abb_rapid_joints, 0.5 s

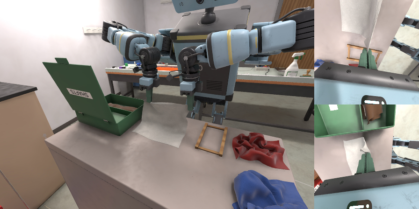R joints 138 40 -118 124 97 -76 163, 402 -187 135, 0 -10 -99, -100 -9 1, 2. L joints 127 15 -103 109 97 -80 2, 402 20 134, 0 6 -100, -100 1 0, 2. Torso joints 418. Base. Camera 943 169 420, -78 -45 -44, -48 88 -5
T_ROB_R: MoveAbsJ [138.1,39.9,-118.0,124.1,96.8,-75.6,163.5], vmax, fine, tool0;
T_ROB_R: g_MoveTo 2.1;
T_ROB_L: MoveAbsJ [126.7,14.6,-103.3,109.2,97.1,-80.3,1.8], vmax, fine, tool0;
T_ROB_L: g_MoveTo 2.0;
Set_torso [418.4];
Set_base [0.0,0.0,0.0];

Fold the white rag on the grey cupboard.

T_ROB_R: MoveAbsJ [136.2,39.6,-118.4,123.0,94.7,-74.2,163.0], vmax, fine, tool0;
T_ROB_R: g_MoveTo 2.5;
T_ROB_L: MoveAbsJ [125.2,13.9,-104.1,107.7,95.7,-79.6,1.4], vmax, fine, tool0;
T_ROB_L: g_MoveTo 3.2;
Set_base [0.0,-0.1,0.0];
